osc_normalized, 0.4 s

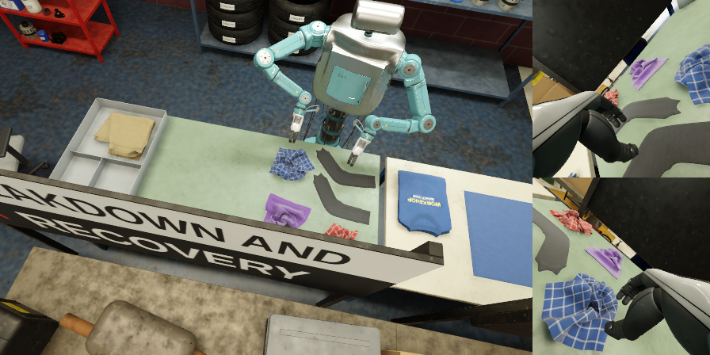R 404 -155 169, 11 1 -99, 99 5 11, 43, tips 15 18 124, 21 76 126, 4 76 126. L 397 175 170, 11 0 -99, -99 4 -11, 44, tips 15 -17 125, 22 -76 125, 4 -77 125. Base. Camera 1403 58 1585, -44 -16 -89, -42 91 5

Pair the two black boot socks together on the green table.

[0.000, 0.000, 0.000, 0.000, 0.000, 0.000, 0.10, 0.000, 0.000, 0.000, 0.000, 0.000, 0.000, 0.000, 0.000, 0.000, 0.000, 0.000, 0.000, 0.000, 0.000, 0.000, 0.09, 0.000, 0.000, 0.000, 0.000, 0.000, 0.000, 0.000, 0.000, 0.000, 0.257, 0.044, -0.133]
